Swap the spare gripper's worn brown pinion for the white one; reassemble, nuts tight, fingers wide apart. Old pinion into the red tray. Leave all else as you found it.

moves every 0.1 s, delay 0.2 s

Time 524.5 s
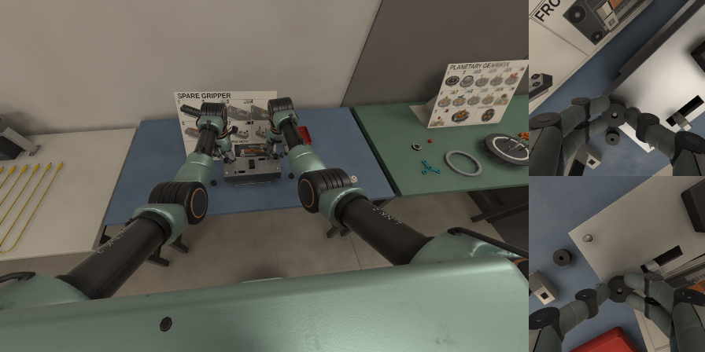C557 R514661382500600500404500528014t500485644i512515645m488516645e536599305 L462661376500600500581500441014t500516644i512485646m488484645e455599296

R500498499500443500500 L500498499500443500500
R500498499501442500500 L500498499500442500500
R499498499501441500500 L499498499500441499500
R499498499500443500500 L499498499500443499500
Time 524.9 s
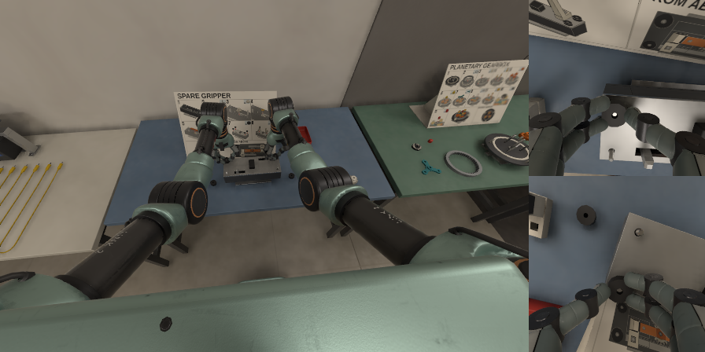C557 R514661382500600500417499444014t500485644i512515645m488516645e536598305 L462661376500600500597500525014t500516644i512485646m488484645e455599296

R499498498500442500500 L499498499500442500500
R499498498501445500500 L499498498500445500500
R500498498501466500500 L499498498500466500500
hold
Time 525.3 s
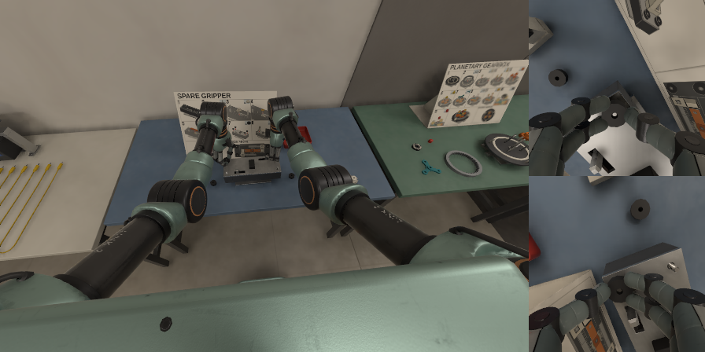C557 R513661382499600500488499401014t500485644i512515645m488516645e536598306 L461661377500600500545500590014t500516644i512485646m488484645e455598296

L500498498
hold
Rt500526485i500479490m500479490 Lt500473485i500522490m500523490
R500496498500503500500t500510496i500492497m500492497 L500496498501503500500t500490496i500508497m500508497
R501495498500510500500t500499500i500501500m500501500 L500495498501510500500t500501500i500499500m500499500
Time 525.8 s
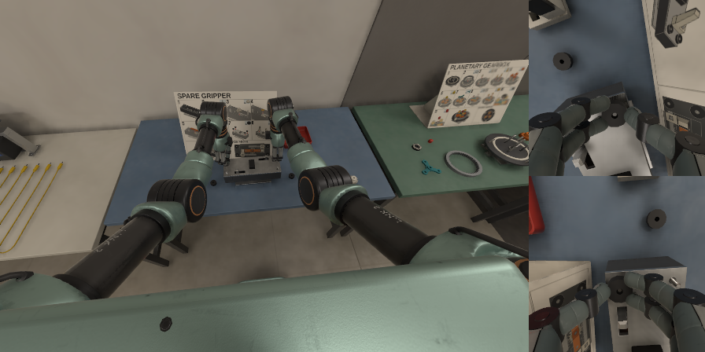C557 R513661382499600500508500400014t500485644i512515645m488516645e536598305 L461661377500600500526500597014t500516644i512485646m488484645e455598297

R501493498501528500500t500498500i500502500m500502500 L500493498500528500500t500502500i500498500m500498500
R501491497501547499500t500498500i500502500m500502500 L501491498500547500500t500502500i500498500m500498500
R500492497500555500500 L501492497501555500500
R501496498500556500500t500498500i500501500 L501497497501556500500i500498500m500499500
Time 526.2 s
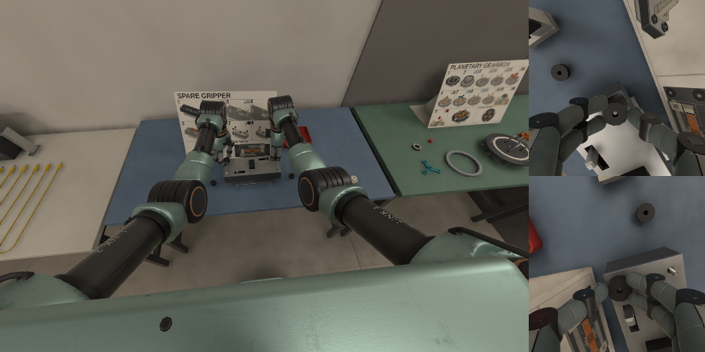C557 R514660382500600500478500402019t500482644i512518646m488519646e536598305 L461660376500600500553500585020t500519645i512483646m488481646e455598296

R502498499500558500500t500497500i500502500m500501500 L500499498500558500500t500502500i500497500m500498500
R501499498500557500500t500497501i500503501m500502501 L500499498500557500500
R500500497500558500500t500497501 L500499497500558500500t500502501
R500499497500556501500 L500499496500556500500t500502501i500498501m500499501
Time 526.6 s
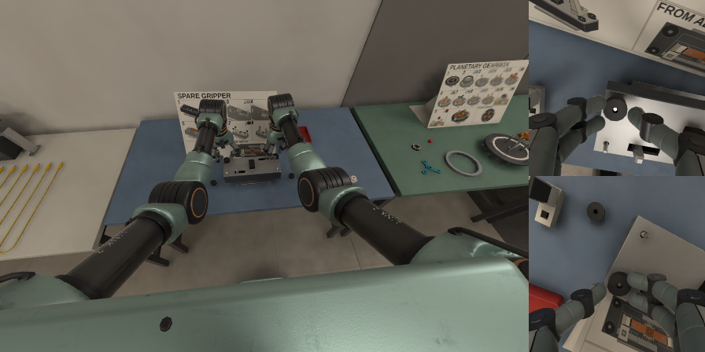C557 R514658382500600500412500452022t500480644i512519646m488520646e536599305 L461659377500600501599500515023t500520644i512481646m488480646e455599296

R500498497500557501500 L500498497500557500500
R501499497500558500500 L500499498500558500500
R500499498500556500500 L499499498501556500500
R499499498500556500500 L499499498501557500500
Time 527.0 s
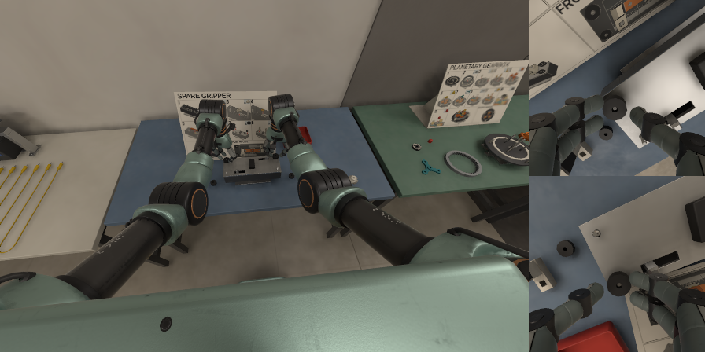C557 R514658382500600500406500535026t500478645i512521646m488521647e536599305 L461658376501600500576500435026t500522645i512478647m488479647e455599296

R499499498500558500500 L499499498500558501500
R499499498500558500500 L499498499500557501500
R500498498500557500500 L499498499500557500500
R500498498500557500500 L499499499500557500500
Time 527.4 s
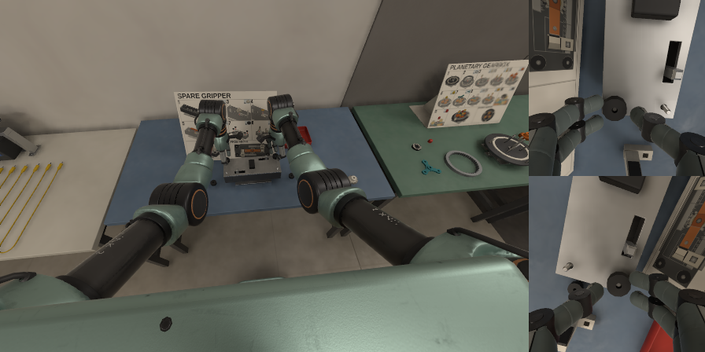C557 R514659381500600500465500594026t500478645i512521646m488521647e536599304 L461659376500600500502500400027t500522645i512478647m488479647e455600296

R499499499500557500500 L499499499500558500500
R499499499500557500500 L499499499501557500500
R499498499501557500500 L499499499501557500500
R500498499501558500500 L500499499500558500500
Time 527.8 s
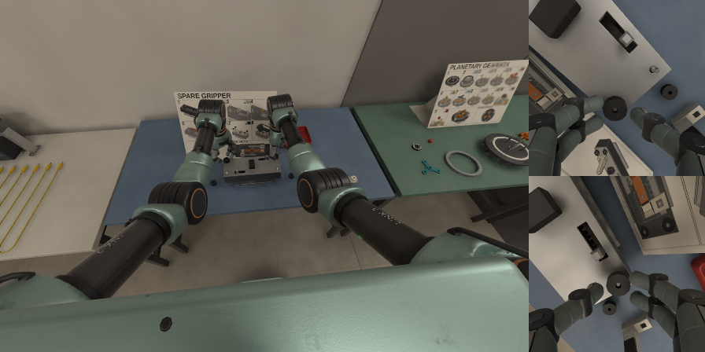C557 R513659382500600500546500589026t500478645i512521646m488521647e535599305 L461659376500600500426500433027t500522645i512478647m488479647e455599296

R500499499500557500500 L500498499500557500500
R500500500500558500500 L500500499500557500500
R500502500500558500500 L500502499500558501500
R501503499500557500500 L501503499501557500500
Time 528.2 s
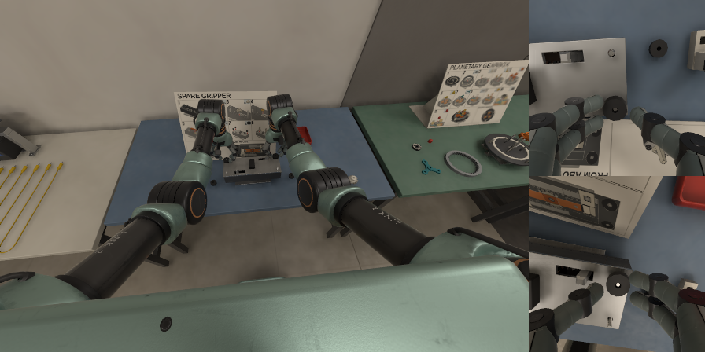C557 R513659382500600500597500522026t500478645i512521646m488521647e535599305 L461659376501600500401501512027t500522645i512478647m488479647e455599296

R501504499500557500500 L501503499501557500500
R501503499500557500500 L500503499501557500500
R501501499500556500500 L501501499500556500500
R501500499500540500500 L501500499500540501500
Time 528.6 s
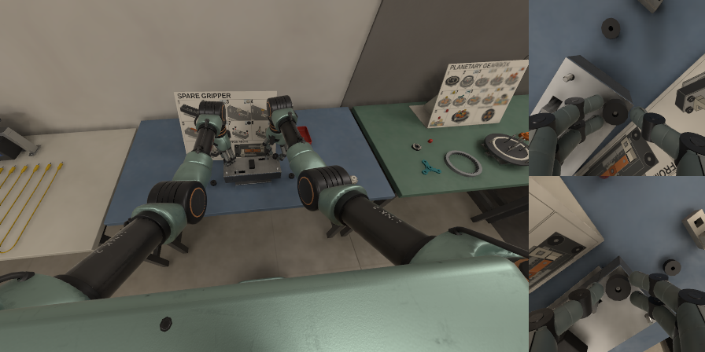C557 R513661382500600500581500441026t500478645i512521646m488521647e536598305 L461661377500600501444500583027t500522645i512478647m488479647e454599296

R500500498500518500500 L501499499500518500500
R500499498 L500499498500504500500
hold
Rt500501500i500499500m500498500 Lt500499500i500503500m500503500
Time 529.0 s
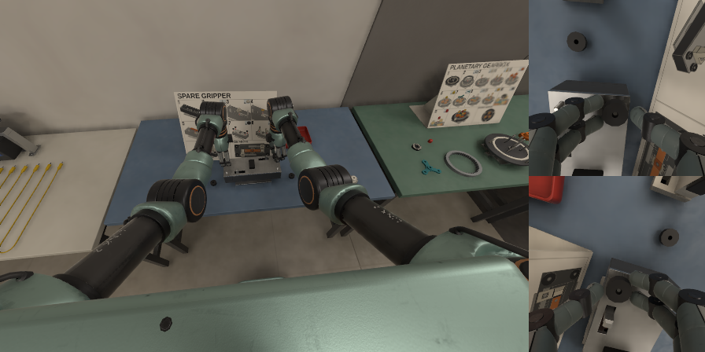C557 R513661382500600499545500411026t500478645i512521646m488521647e536598306 L461661377501600500488500599027t500522645i512478647m488479647e454598297

R500498498501499500500t500504500i500495500m500495500 Lt500495500i500506500m500506500
R501498498501498500500m500495500 L500498499501498500500
R501499498500496500500t500504500i500495500m500495500 L500498499501496500500t500495500i500506499m500505499
R500499499500494500500t500502499i500499499m500498499 L500499498500494500500t500495498i500506498m500506498
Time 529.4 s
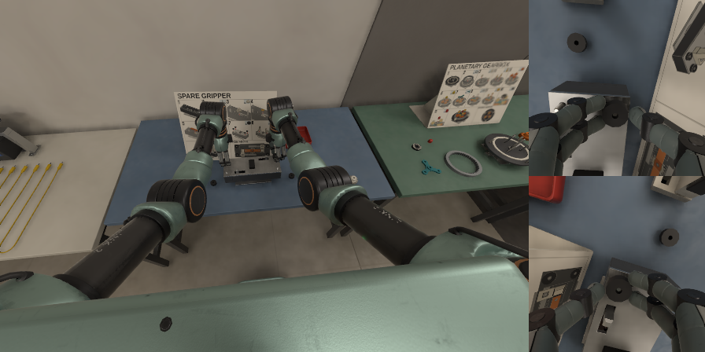C557 R513661382500600500546500411022t500480645i512519647m488518647e536598305 L461661377500600500487500599021t500520645i512481647m488482647e454598297

R500499499500479500500t500512496i500492497m500492497 L500499498500478500500t500485494i500513495m500514495
R500499498500458500500t500521490i500484493m500484493 L500498499500458500500t500476488i500519492m500520491
R500498498500446500500t500521490i500483493m500484493 L499498498500446500500t500475487i500519491m500521490
R500498498500443500500t500516493i500487495m500488495 L499498498500443500500t500475487i500520491m500522490
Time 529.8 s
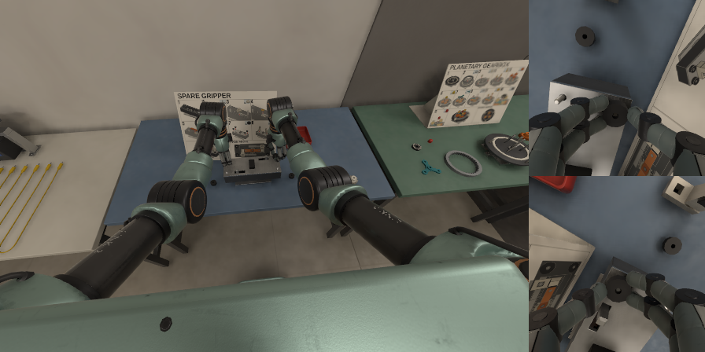C557 R513661382500600500566500424017t500482645i512517646m488516646e536598305 L461661377500600500463500593018t500518645i512484647m488483647e455598297

R500498497501443500500t500518492i500486495m500486495 L500498498500444500500t500475488m500522491
R501498497501443500500t500520491i500484494m500484494 L500497498500443500500
R501498498500442500500t500521490i500483493m500483493 L500498498500442500500
R501498498500443500500t500522489i500482493 L500498498500443500500
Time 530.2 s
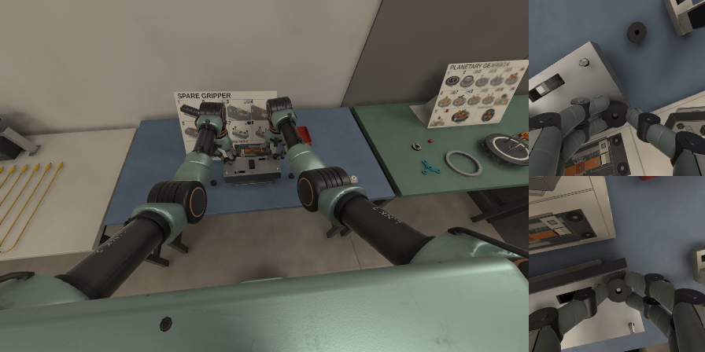C557 R513661382500600500600500500015t500483644i512516646m488515646e536598305 L461661376500600500406500534016t500517645i512484646m488484647e455599296

R501498498500442500500m500482493 L500498498500442500500
R501498498500443500500 L500498498500443500500
R501498498500443500500 L500498498500443500500
R502498498500444500500 L500498498500444500500
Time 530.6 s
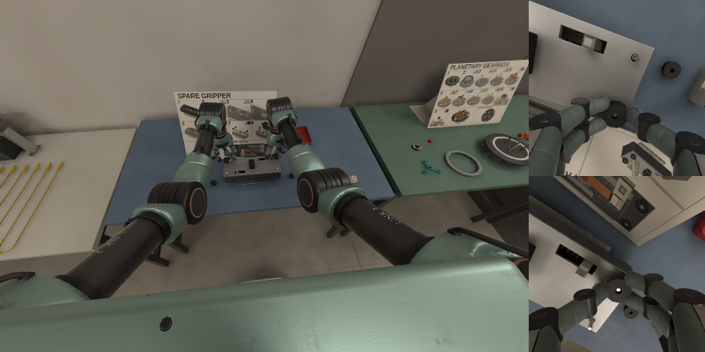C557 R513661382500600500566500575015t500483644i512516646m488515646e535599305 L461661376500600500413500451016t500517645i512484646m488483647e455599296

R502498498500444500500 L500498498500444500500
R502498498500442500500 L500498498500442500500
R502498498500442500500 L500498498500442500500
R502498499500442500500 L500498498500442500500
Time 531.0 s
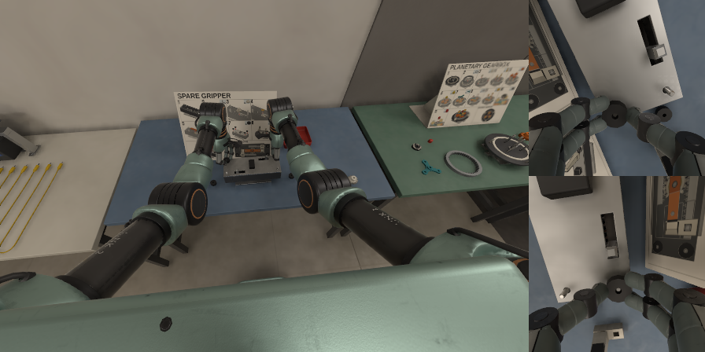C557 R513661381500600500488500599015t500483644i512516646m488515646e536599304 L461661376501600500478500402016t500517645i512484646m488483647e455600296

R502498499500444500500 L500498498500443500500
R501498499500443500500 L500498498500443500500
R501498499500442500500 L500498498499442500500
R501498499500442500500 L500498498499442500500
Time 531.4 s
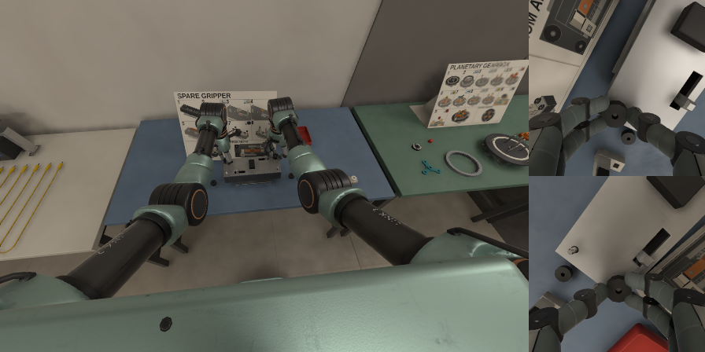C557 R514661381500600500417500556015t500483644i512516646m488515646e536599304 L462661376501600501559500419016t500517645i512484646m488484647e455600295

R501498499500443500500 L500498498500443500500
R501498499500443500500 L500498498500443500500
R500498499501442499500 L500498498500442500500
R500498499501443499500 L500498498500443499500
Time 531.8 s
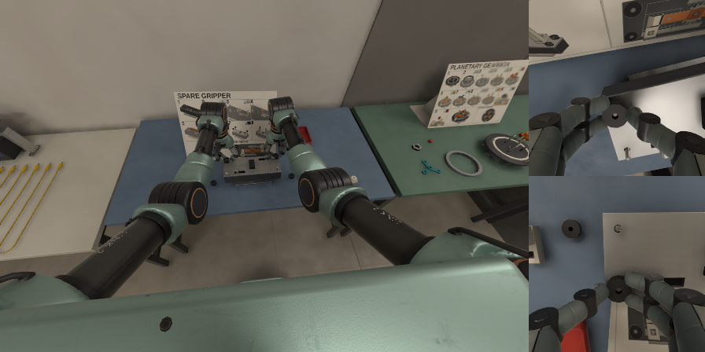C557 R514661382499600499403499474015t500483644i512516646m488515646e536599305 L462661376500600501600500492016t500517645i512485646m488484647e455599296

R500498499500442500500 L500498498500442499500
R500498499500443500500 L500498498500443500500
R500498499501443500500 L500498498500444500500
R500498498501453500500 L500498498500454500500i500518493
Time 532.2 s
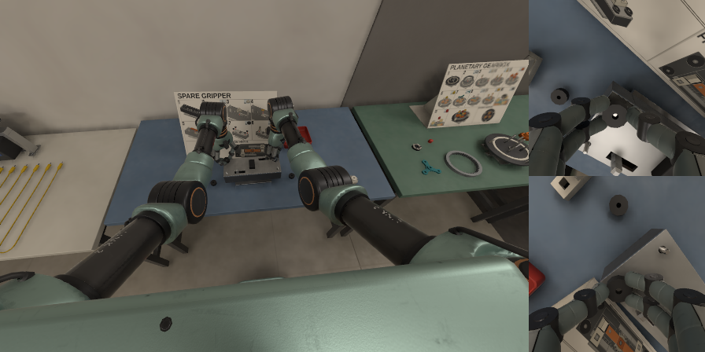C557 R514661382500600499456499410015t500484644i512516646m488515646e536598305 L461661377500600501571499570016t500517645i512485646m488484647e455599296

R500498498500476500500 L501498498500475500500
hold
Lt500480491i500514494m500519492
R501498498501500500500
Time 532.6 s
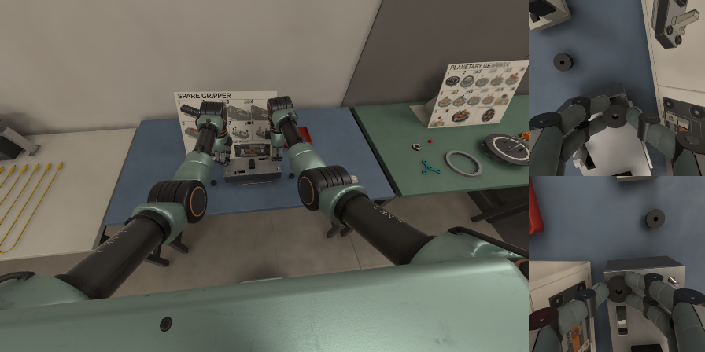C557 R513661382500600499508499400015t500483644i512516646m488515646e536598305 L461661377500600500525500597016t500517645i512485646m488484647e455598296

Lt500478489i500517493m500520491
Lt500475488i500519492m500522490
R501497499500501500500t500513495i500490496m500490496 L501497498500502499500t500486494i500511496m500513495
R501496499500505500500t500501500i500499500m500499500 L501496498500505499500t500499500i500501500m500501500
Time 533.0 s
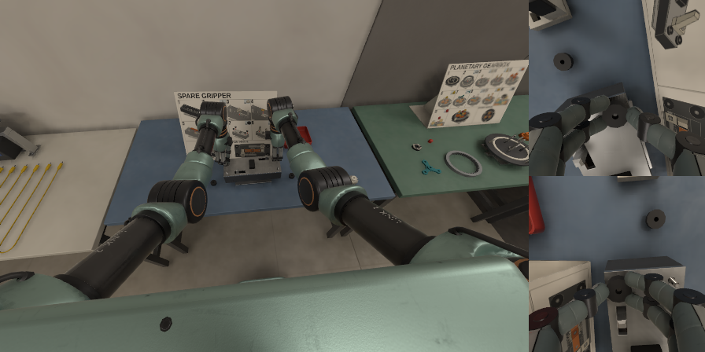C557 R513661382500600500508500400015t500483644i512516646m488515646e536598305 L461661377500600500526500597016t500518645i512485646m488484647e455598296

R501494498500517500500t500499500i500501500m500501500 L501494498500516500500t500501500i500499500m500499500
R501492498501536500500t500497500i500502500m500502500 L501492498501536500500t500502500i500497500m500497500
R501491498501551500500i500502499m500502499 L501491498501552500500t500502499i500498499m500497499
R501495498500556500500 L501494498501556500500m500497500
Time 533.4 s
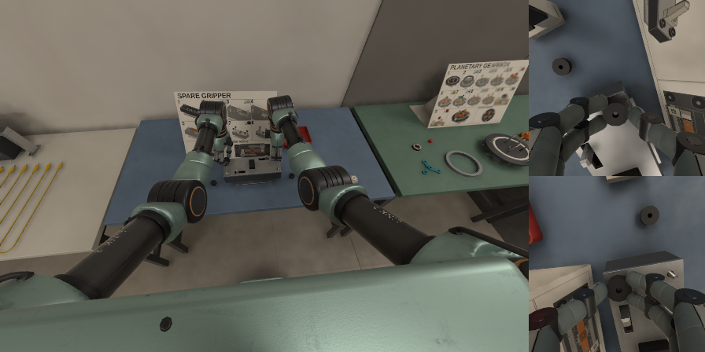C557 R514660382500600500490500401019t500481645i512518647m488518647e536598305 L461660376501600500543500590020t500520645i512482647m488482647e455598296

R501498498499556500500i500502500m500503500 L500498498500556501500t500501500i500497500m500497500
R501499498500557500500t500499500 L500500497500556501500t500501500
R501499497500558500500t500498501i500502501 L500499497500558500500t500501501
R501499496500557500500 L500499497500557500500
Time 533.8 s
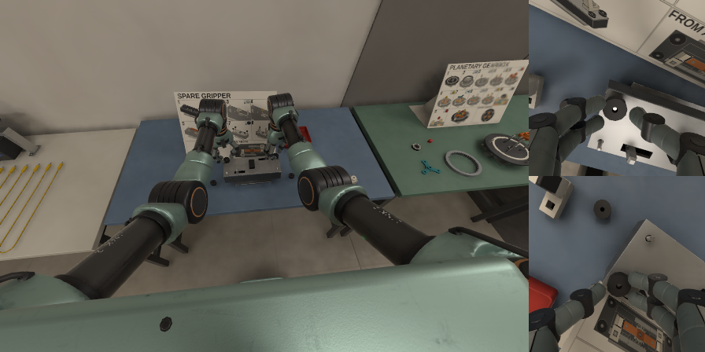C557 R514658382500600500419500441023t500480645i512520646m488520646e536598305 L462658377500600500596500528024t500521645i512480646m488479647e455599296

R501498497500557500500m500501500 L499498497501557500500
R500499498500557500500t500499500 L499499497501558500500
R499499498500557500500 L499499498500557500500
R499499498500557500500 L499499499500557501500
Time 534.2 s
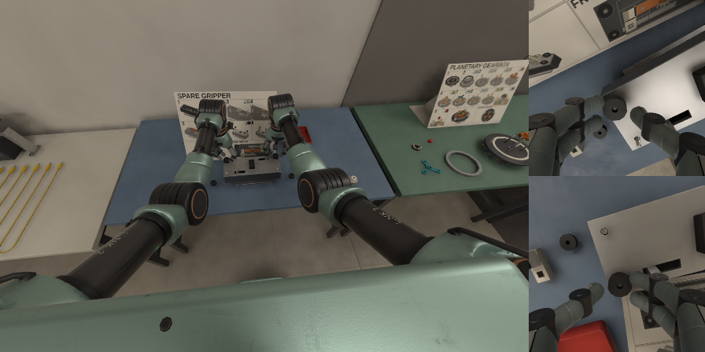C557 R514658382500600500403500523026t500478646i512521647m488521646e536599305 L461658376501600501584500446027t500522646i512479647m488478647e455599296

R500499498500557500500 L499498499500557500500
R500498498500557500500 L500499498500557500500
R500498498501558500500 L499499498501558500500
R499499498501557500500 L499499498501557500500
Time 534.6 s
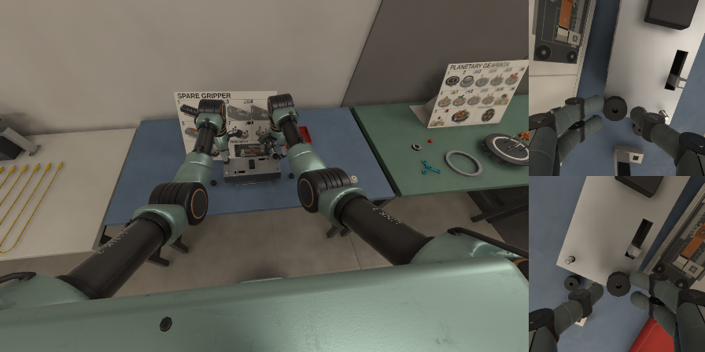C557 R514658381500600499453500588027t500478645i512521647m488521646e536599305 L461658376501600500515500401027t500522646i512479647m488478647e455599296

R499499498500558500500 L499498499500558500500
R499499499500557500500 L499498499500557501500
R499499499500558500500 L499499500500558501500
R500499499500557500500 L500499499500557500500
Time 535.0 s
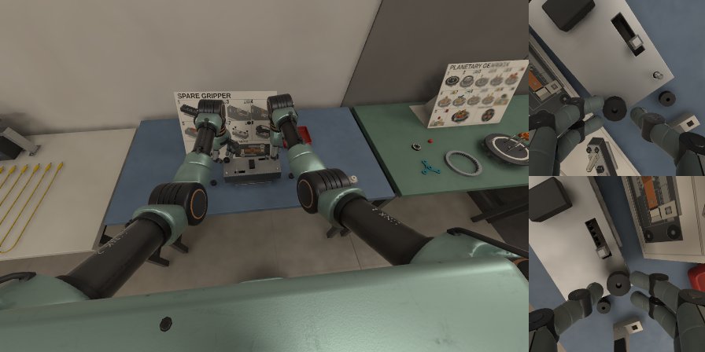C557 R513658382500600500535500594027t500477645i512521647m488521646e535599304 L461658376501600500435501424027t500522646i512479647m488478647e455600296

R500498499500557500500 L500498499500557500500
R500499499500558500500 L500500499501558500500
R500500499500557500500 L500501500501557500500
R500502500500557500500 L500502499500557500500
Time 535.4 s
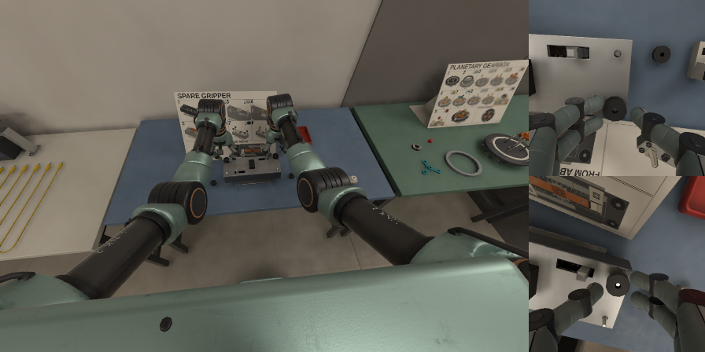C557 R513658382500600500594500534027t500477645i512521647m488521646e535599305 L461658376500600500400500499027t500522646i512479647m488478647e455599296

R501504500500558500500 L501503499500558500500
R501504499500558500500 L501504499500558500500
R501503499500558500500 L501502499501558500500
R501501499500552500500 L501500499501552500500
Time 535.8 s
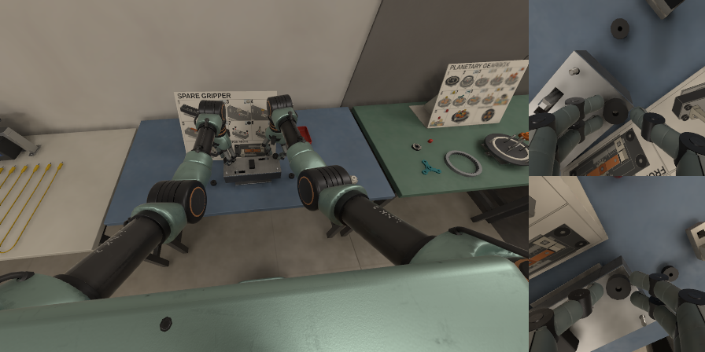C557 R513660382500600499588500452027t500477645i512521647m488521646e536598305 L461660377501600500434500575027t500522646i512479647m488478647e455599296

R501499499501531499500 L500500498501531500500
R500499498500511499500 L500499498500510501500
R500499498500502500500 L500499498500502501500
hold
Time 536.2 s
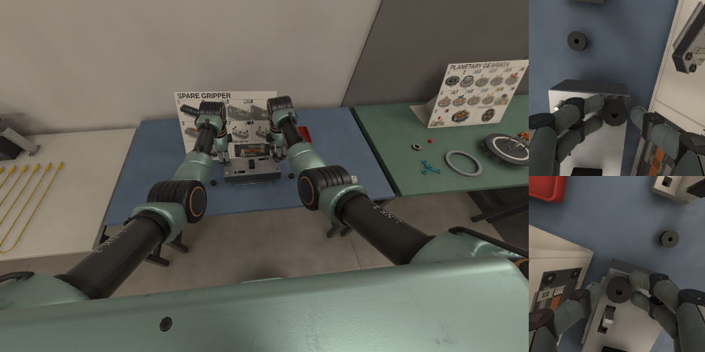C557 R513661382500600500545500411027t500477645i512521647m488521646e536598306 L461661377501600501487500599027t500522646i512479647m488478647e454598297

hold
R500498498500498500500t500505500i500495500m500495500 L500498499500498500500t500495500i500505500m500505500
R500498498500497500500 L500498498500497500500
R500499498500496500500i500495500 L500498498500496500500t500495500i500505500m500505500
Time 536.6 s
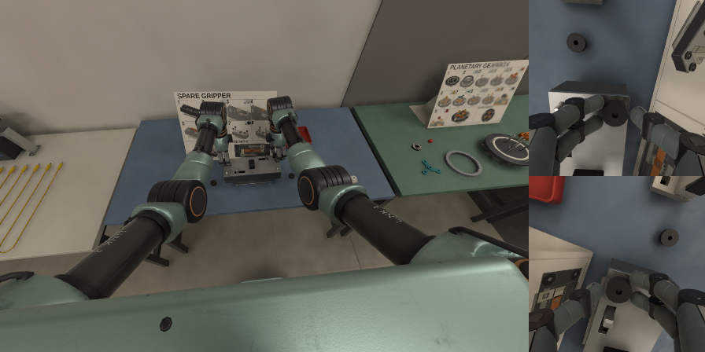C557 R513661382500600500545500411026t500478645i512521647m488521646e536598306 L461661377500600500488500599026t500522646i512479647m488478647e455598297

R500499498500491500500t500501500i500499500m500499500 L500499498500491500500t500499500i500501500m500501500
R500499498500472500500t500510496i500493497m500493497 L499499498500473499500t500490496i500507497m500507497
R499499498500453500500t500520491i500485494m500486494 L499499498500453499500t500480491i500514494m500514494
R499499497500445500500t500526487i500480491m500481492 L499499498500444500500t500478489i500517493m500516493
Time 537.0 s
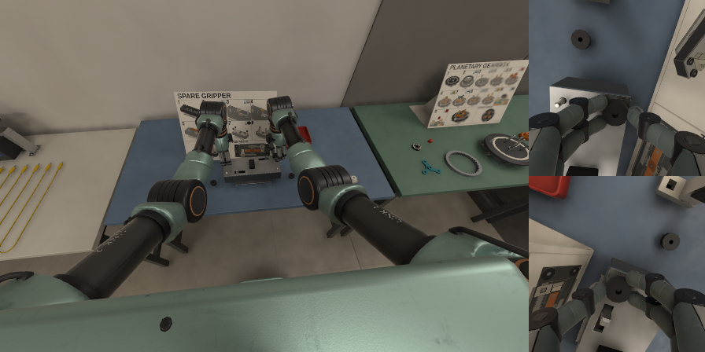C557 R513661382500600500556500417020t500480646i512518647m488518647e536598306 L461661377500600500475500597019t500519646i512482647m488482647e455598297

R500498497500443500500 L499498498500443500500t500477488i500518493m500517493
R501498497500443501500i500481492m500481493 L500498497500444500500t500477488i500519492m500518493
R501497497500443501500 L500498497500443500500
R501497497501443500500m500482493 L500498497500443500500
